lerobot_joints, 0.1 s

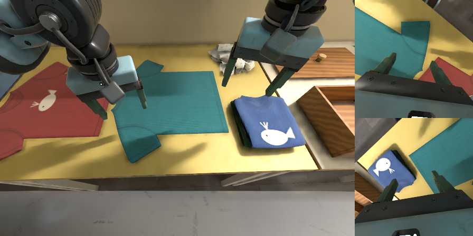R joints 150 41 -95 114 -69 93 -89, 452 -162 171, 0 0 -100, 32 95 0, 89. L joints 136 38 -86 122 -77 95 -76, 422 134 120, 0 0 -100, -33 94 0, 89. Torso joints 266. Base. Head 0 58. Camera 225 0 392, 53 0 -85, 0 -100 0
{"right_j1.pos": 150.1, "right_j2.pos": 40.6, "right_j3.pos": -94.8, "right_j4.pos": 113.9, "right_j5.pos": -68.6, "right_j6.pos": 92.9, "right_j7.pos": -88.5, "right_grip.pos": 81, "left_j1.pos": 136.3, "left_j2.pos": 38.4, "left_j3.pos": -85.9, "left_j4.pos": 121.7, "left_j5.pos": -77.2, "left_j6.pos": 94.8, "left_j7.pos": -76.4, "left_grip.pos": 81, "t1.pos": 266.3, "forward.pos": 0.0, "left.pos": 0.0, "turn_left.pos": 0.0, "pan.pos": 0.0, "tilt.pos": 58.1}

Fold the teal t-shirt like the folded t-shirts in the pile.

{"right_j1.pos": 150.5, "right_j2.pos": 40.5, "right_j3.pos": -97.6, "right_j4.pos": 115.2, "right_j5.pos": -69.3, "right_j6.pos": 90.2, "right_j7.pos": -80.6, "right_grip.pos": 75, "left_j1.pos": 135.9, "left_j2.pos": 38.2, "left_j3.pos": -86.8, "left_j4.pos": 123.5, "left_j5.pos": -78.0, "left_j6.pos": 93.5, "left_j7.pos": -67.2, "left_grip.pos": 76, "t1.pos": 266.8, "forward.pos": -0.1, "left.pos": 0.0, "turn_left.pos": 0.0, "pan.pos": 0.0, "tilt.pos": 58.0}
